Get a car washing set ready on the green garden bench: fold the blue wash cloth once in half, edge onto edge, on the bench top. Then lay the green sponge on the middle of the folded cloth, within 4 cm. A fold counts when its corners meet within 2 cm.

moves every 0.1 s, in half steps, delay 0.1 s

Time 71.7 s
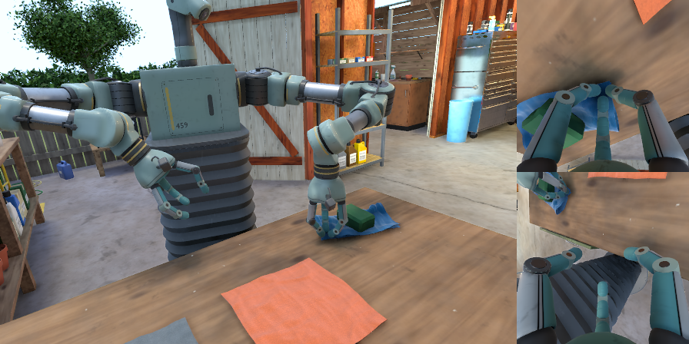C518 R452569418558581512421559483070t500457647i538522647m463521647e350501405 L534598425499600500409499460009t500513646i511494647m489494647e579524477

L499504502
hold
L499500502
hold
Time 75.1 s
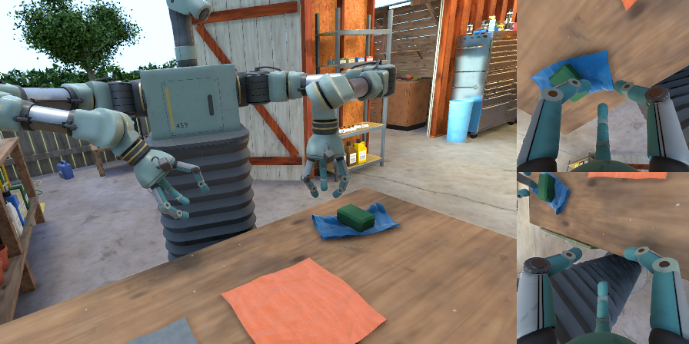C518 R452569418558581512421559483070t500457647i538522647m463521647e350501405 L535574433499600500409499460040t500528646i525486647m476486647e583512485

hold
hold
hold
hold
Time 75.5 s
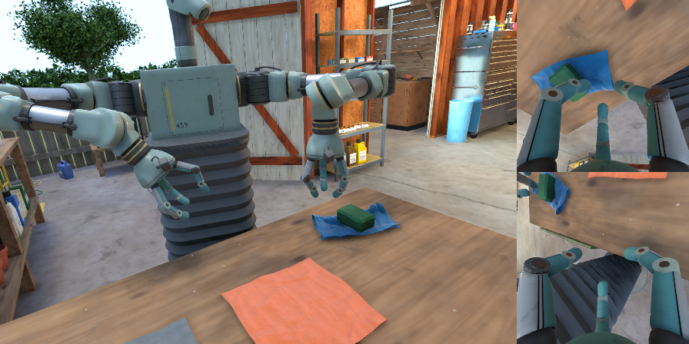C518 R452569418558581512421559483070t500457647i538522647m463521647e350501405 L535574433499600500409499460040t500528646i525486647m476486647e583512485

hold
hold
hold
L499496502
done
